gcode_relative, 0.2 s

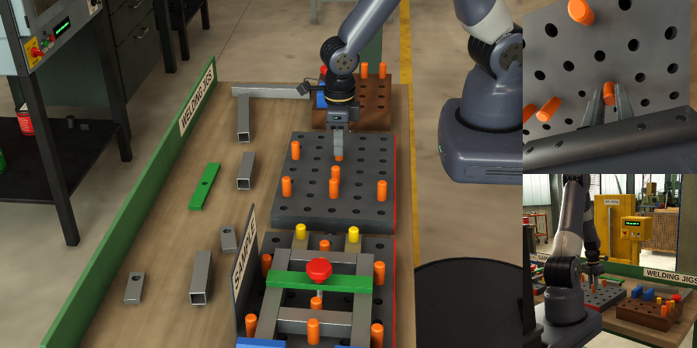R 405 127 69, 0 0 -100, -1 -100 0, 18. Base. Camera 315 1428 842, 17 -82 -54, -98 -17 -6

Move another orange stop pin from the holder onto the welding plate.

G91 G1 X0.0 Y0.2 Z-1.7 A-0.4 B-0.1 C0.0 S8.8
